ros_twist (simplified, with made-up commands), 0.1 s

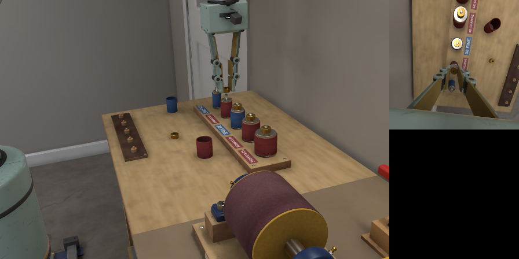R 155 -725 931, 0 0 -100, 2 100 0, 24. Base. Camera -930 -314 1300, 88 -24 -41, -29 -95 -6

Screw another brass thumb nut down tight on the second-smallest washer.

twist: {linear: {x: 0.000, y: 0.000, z: -0.015}, angular: {x: 0.00, y: 0.00, z: 0.00}}
gripper: {position: 0.014}
cmd_vel: {linear: {x: 0.000, y: 0.000}, angular: {z: 0.00}}
